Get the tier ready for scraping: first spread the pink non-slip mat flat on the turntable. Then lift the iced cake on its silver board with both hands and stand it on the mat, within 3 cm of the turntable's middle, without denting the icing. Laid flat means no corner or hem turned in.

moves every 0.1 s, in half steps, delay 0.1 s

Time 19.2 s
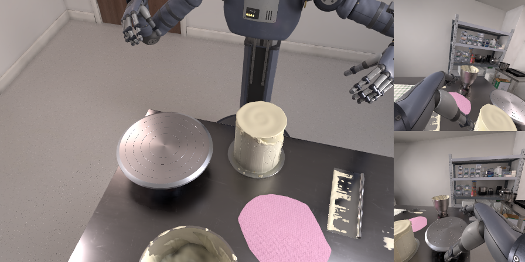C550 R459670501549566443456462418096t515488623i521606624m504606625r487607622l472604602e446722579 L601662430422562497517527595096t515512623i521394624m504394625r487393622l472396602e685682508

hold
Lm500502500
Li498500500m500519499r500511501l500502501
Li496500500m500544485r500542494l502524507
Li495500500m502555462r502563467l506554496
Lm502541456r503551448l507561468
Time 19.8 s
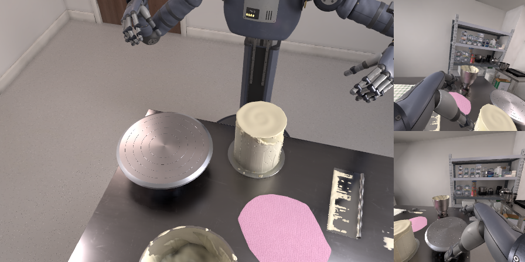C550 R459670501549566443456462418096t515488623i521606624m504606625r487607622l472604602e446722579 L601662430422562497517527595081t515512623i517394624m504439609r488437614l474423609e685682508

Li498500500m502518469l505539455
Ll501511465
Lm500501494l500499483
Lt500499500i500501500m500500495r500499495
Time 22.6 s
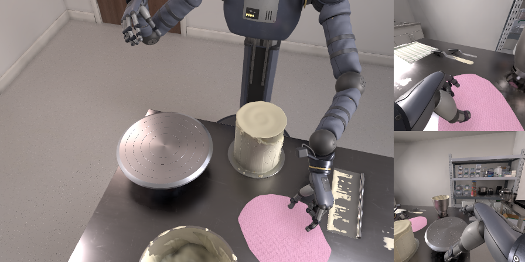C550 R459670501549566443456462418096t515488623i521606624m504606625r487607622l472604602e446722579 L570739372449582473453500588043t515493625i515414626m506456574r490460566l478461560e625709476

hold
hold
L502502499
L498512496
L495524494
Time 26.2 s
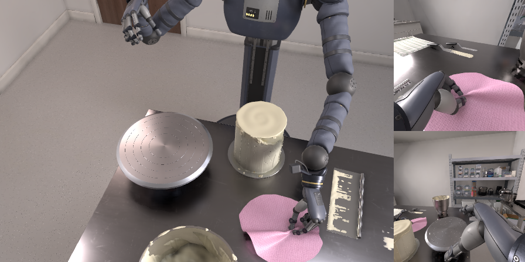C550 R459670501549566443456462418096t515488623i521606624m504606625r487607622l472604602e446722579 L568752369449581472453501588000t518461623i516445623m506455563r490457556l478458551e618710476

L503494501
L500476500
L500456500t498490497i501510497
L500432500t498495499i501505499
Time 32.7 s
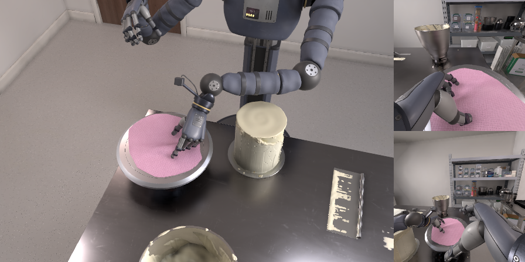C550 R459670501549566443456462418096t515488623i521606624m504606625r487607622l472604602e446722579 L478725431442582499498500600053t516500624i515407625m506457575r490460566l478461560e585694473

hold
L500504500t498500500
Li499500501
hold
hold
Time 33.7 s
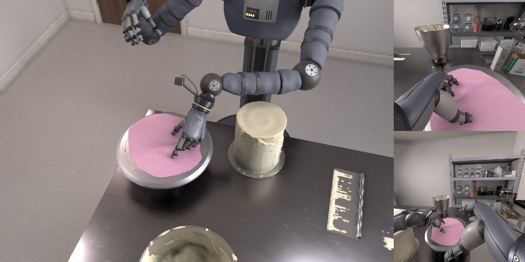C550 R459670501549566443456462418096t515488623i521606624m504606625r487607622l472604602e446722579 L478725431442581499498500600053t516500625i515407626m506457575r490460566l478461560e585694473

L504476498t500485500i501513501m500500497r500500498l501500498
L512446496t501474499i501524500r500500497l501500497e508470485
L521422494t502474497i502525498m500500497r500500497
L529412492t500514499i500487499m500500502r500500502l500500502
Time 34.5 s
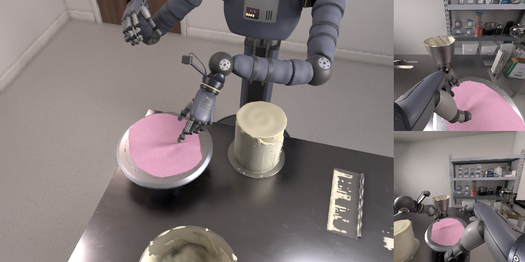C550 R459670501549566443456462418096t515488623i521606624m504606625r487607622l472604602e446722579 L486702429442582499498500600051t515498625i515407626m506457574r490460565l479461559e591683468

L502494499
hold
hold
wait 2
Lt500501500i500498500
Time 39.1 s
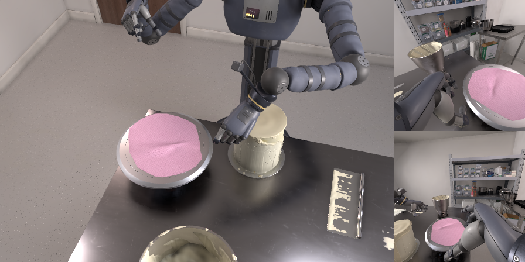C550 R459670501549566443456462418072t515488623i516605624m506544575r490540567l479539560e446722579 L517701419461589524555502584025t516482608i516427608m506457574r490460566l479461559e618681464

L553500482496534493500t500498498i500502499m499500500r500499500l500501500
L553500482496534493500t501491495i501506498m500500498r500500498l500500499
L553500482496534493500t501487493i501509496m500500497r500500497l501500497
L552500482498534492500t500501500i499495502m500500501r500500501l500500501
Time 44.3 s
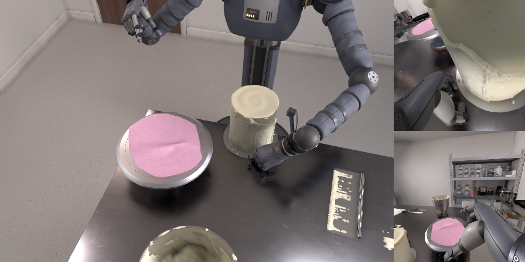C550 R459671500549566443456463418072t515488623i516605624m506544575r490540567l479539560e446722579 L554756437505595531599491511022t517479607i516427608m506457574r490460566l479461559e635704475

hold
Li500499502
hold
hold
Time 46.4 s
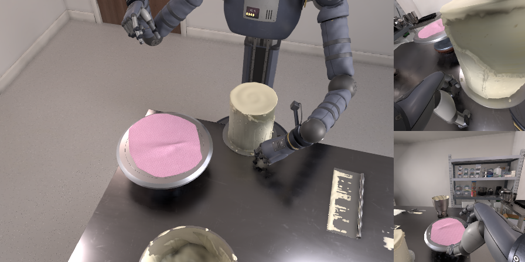C550 R459675499548565441455461420054t515499624i516594625m506544575r490540567l479539560e451726580 L559751439500595533597493522048t517496623i518410627m506457574r490460566l479461559e627722488

R498554470495506498500t500502500i500498500l501500500 L527504509508464498500t500501501i498495500
R501560472492506497500t500501500l501500500 L528502515506464499500t500502501i498499500
R508562476490508498500t500498500 L529498517506464499500t499501500i498503500
R513564477492508497500 L528496519507464501500i497505500
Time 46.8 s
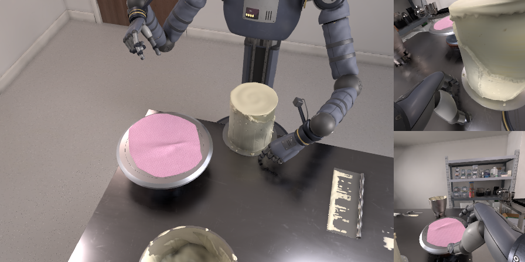C550 R459687493546560435450457424050t515503625i516591625m506544574r490540566l479539560e465736583 L564751441491593536589491546052t516498625i516404626m506457574r490460566l479461559e635727495

R516566478493506499500 L523496519505464502500i498504500
R518566482493506499500 L520498521505464502500i499502499
R522564486492506497500e591528520 L519498524505466504500i501501499
R529562492492506497500e585520530 L518498527503466505500
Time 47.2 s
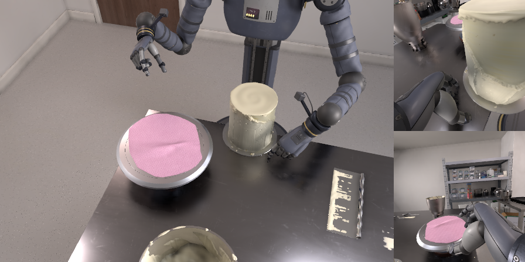C550 R463701488544556430446454429051t515502625i516592625m506544574r490540566l479539560e483743587 L568750446479591535573491567050t515497624i514409626m506457574r490460566l479461559e642731505

R538560494495506498500e562506556 L515498528503466505500
R541558497495506498500e542492573 L513500529505466504500
R543556500493506499500e538486575 L511500530505466504500
R545554504492506497500e553488560 L511500530503466505500
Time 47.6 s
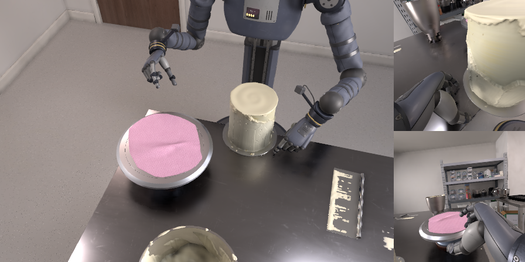C550 R472714487541552425443451434051t515502625i516592625m506544574r490540566l479539560e495743601 L571750452466589530554492584050t515497624i515409625m506457574r490460566l479461559e646735517

R551550508492506497500 L513500529503466505500
R555546510492506497500 L513502529502466508500
R556542512492506497500 L512502528498466510500
R556540514492506497500 L511500521495470512500
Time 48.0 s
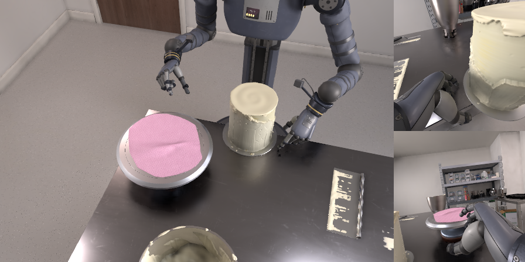C550 R483724489539546420439448440051t515502625i516592625m506544574r490540566l479539560e510740611 L573750458454587520530494595050t515497624i515409625m506457574r490460566l479461559e647739531

R557540515492506497500 L508500516489474514500
R558538517492508497500 L508502512484476517500
R559536519489508497500 L510502506481478519500
R557540515489508497500 L508502503479480520500
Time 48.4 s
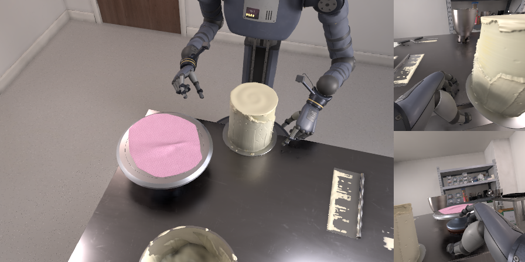C550 R494731492535541416435446447051t515502625i516592625m506544574r490540566l479539560e515735620 L574750460443582504514505599050t515497624i515408625m506457574r490460566l479461559e646740544

R551548512489508497500 L505502502477482521500
R545552508489508497500 L505502502477482521500
R540556504489508497500 L505504502479482520500
R540556495490508498500 L506504504479482520500
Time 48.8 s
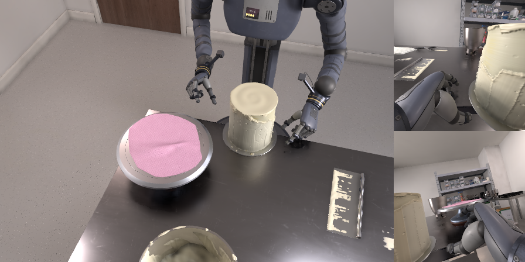C550 R506743495530532410430444456051t515502625i516592625m506544574r490540566l479539560e498731626 L576750459431570480496524597050t515497624i515408625m506457574r490460566l479461559e641740564

R541552483491506500500 L506504504476482519500
R539538466492502502500 L505506506473482518500
R533526454495500503500 L502506508473484518500
R524514454495500503500 L501510511473486518500
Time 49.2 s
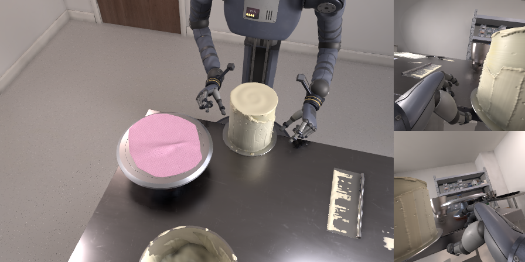C550 R514752488527527408429440462051t515502625i516592625m506544574r490540566l479539560e499737616 L577750460426554459480540589050t515497624i515408625m506457574r490460566l479461559e638737575

R519508459 L502512513470488516500
R516504469499500503500 L502512517469490514500
R513502477 L502512517469490514500
R512500480 L496510513474492511500
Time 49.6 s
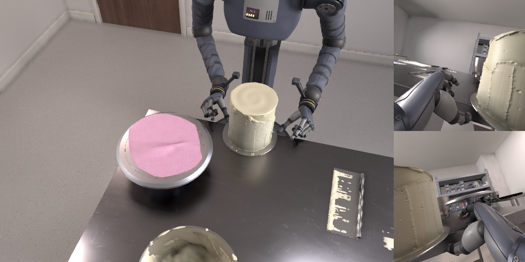C550 R518753481526526407430438463051t515502625i516592625m506544574r490540566l479539560e502741609 L577752463426534443467556576050t515497624i515408625m506457574r490460566l479461559e644735575

R512500480 L486506507481494507500
R511500481 L476502497489496505500
R511500483 L469500489
R511500486 L471500488498500501500
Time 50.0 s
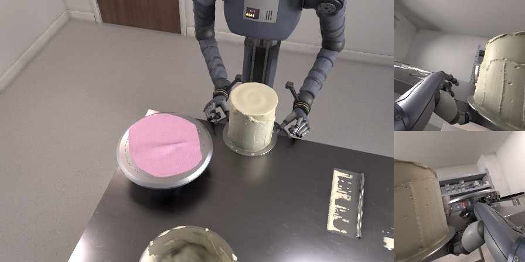C550 R521753477526526407430438463051t515502625i516592625m506544574r490540566l479539560e505742605 L572753462426526438463561570050t515497624i515408625m506457574r490460566l479461559e640737573

R508500489 L477500490
R504500494 L486500494
Rl499500500
hold
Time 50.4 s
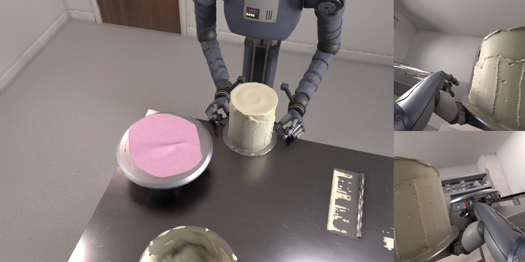C550 R522753476526526407430438463051t515502625i516592625m506544574r490540566l479539559e507743604 L569753461427525437462562569050t515497624i515408625m506457574r490460566l479461559e637739572

hold
R499494498 L498496496l501500501
R499488498l501500501 L498490496
R499482498 L496480497
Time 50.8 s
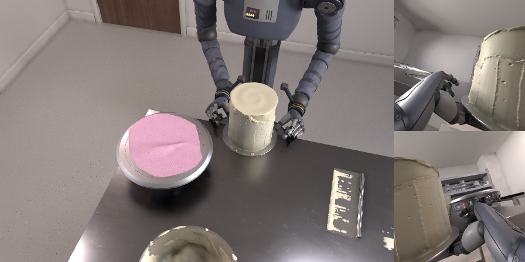C550 R522752476526526407430439463051t515502625i516592625m506544574r490540566l478539559e507742605 L569752461427526437462561569050t515497624i515408625m506457574r490460566l479461559e636739573

R498476496 L496474497
R499476498i499500500 L496476497
R498478501t505505500 L500478500
R500486504t507507501 L502486504t505497501
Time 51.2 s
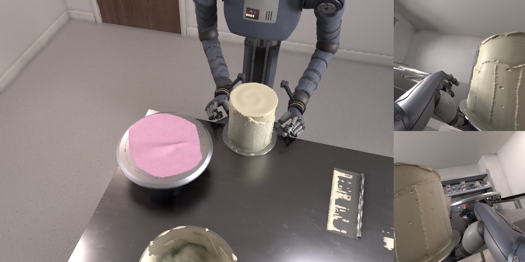C550 R522748475526526407431438463055t510497623i515592625m506544574r490540566l479539560e509742605 L569748461426526437463562569053t511501623i515408625m506457574r490460566l479461560e636739573

R503492510t508508501 L502494508t506496501
R504496516t508506501 L504496516t507495501
R507498523t509506501 L507496523503500501500
R509496531t510506501 L509496531t509495501
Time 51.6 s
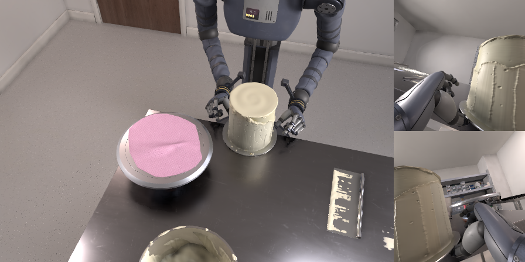C550 R522748477526526407431438463052t511501623i515592625m506544574r490540566l479539560e508741608 L569748463426526437463562569052t511499624i515408625m506457574r490460566l479461560e637737576

R512496537503500496500t511506501 L510496537
R512496541t511505501 L511496539504500503500t510495501
R512496541503498496500t511505501 L512498541t510496501
R511496539 L511496539
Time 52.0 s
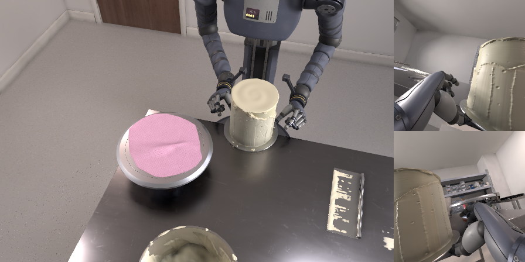C550 R524748485527526407431439463050t513503624i515592625m506544574r490540566l479539560e508738614 L572748471426526438462561570050t513497624i515408625m506457574r490460566l479461560e640733581

R511498539502500495500t511504501 L510498537503500501500t510496501
R512498537 L510498537t510497501
R512496537 L510496537504500503500
R510496533t510504501 L508496534
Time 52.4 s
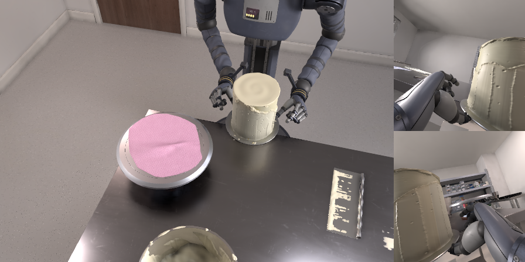C550 R527748492527526407430440462049t514503624i515592625m506544574r490540566l479539560e507735620 L574748478426526438462560570049t514497625i515408625m506457574r490460566l479461560e644729587

R509498527503500496500t510503501 L507498528t510498500
R507498519 L506498520503500501500
R505498513 L503496514
Lt510498500
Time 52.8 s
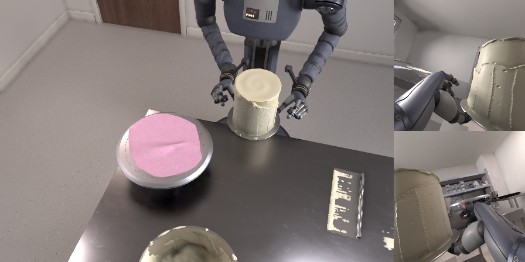C550 R528748496528526408429440462050t515503625i515592625m506544574r490540566l479539560e506733623 L575748482426526438462560571049t515497625i515408625m506457574r490460566l479461560e645726589

Rt510503500
Lt510498500
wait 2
Rt509502500
R503496501e499502498
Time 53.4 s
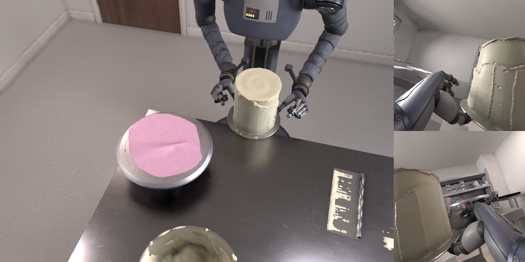C550 R528748497528526408429440462050t515503625i515592625m506544574r490540566l479539560e506733623 L576748482426526438462560571051t515498624i515408625m506457574r490460566l479461560e646726589

Re478506493 L498498501
Re458508483
Re447510476
Re442510471
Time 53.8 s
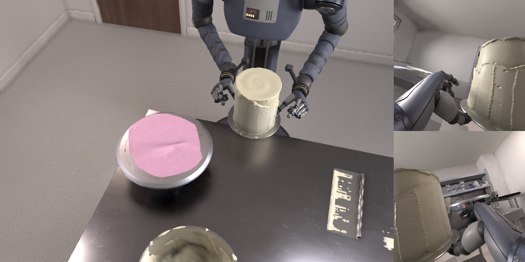C550 R528748497528526408429440462051t515502624i515592625m506544574r490540566l479539560e497735620 L576748482426526438462560571051t515498624i515408625m506457574r490460566l479461560e646726589

Re446508469 L498498501503500501500
R502498499503500496500 L498498501505500502500
R502500499505500493500t509504500 L497498499508500503500
R502500499509500491500 L497500499511500503500
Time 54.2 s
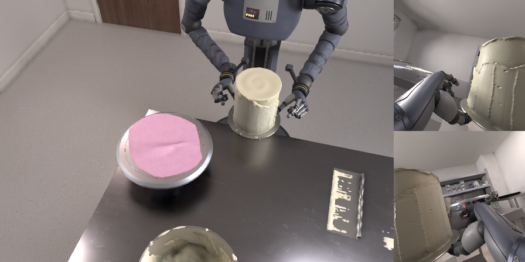C550 R528748497528527408429441461051t515501624i515592625m506544574r490540566l479539560e490736616 L576748482426527439462558572051t515498624i515408625m506457574r490460566l479461560e646726589

R501502497511500487500 L498502496518500504500
R500504496519498484500e515496512 L498504496525502505500
R497504495523498479500 L497506495528502506500
R497506495524498476500t509503501 L497506495532502506500t509497501
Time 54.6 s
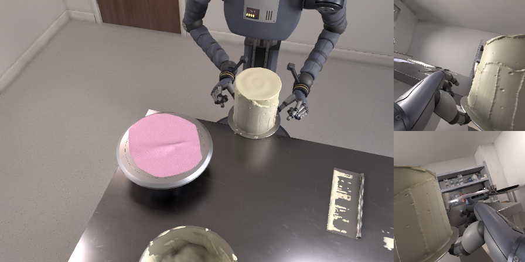C550 R528750496532534411425452455050t515503624i515592625m506544574r490540566l479539560e492735619 L576750482424533444463547580050t515498624i515408625m506457574r490460566l479461560e644725592

R499508494526498476500 L497508495535502507500
R499508494526496476500e516498505 L497508495537504506500
R498506492526496476500e495502494 L496508493537504506500t509497501
R498508492527496475500e479506486 L496508493536504504500
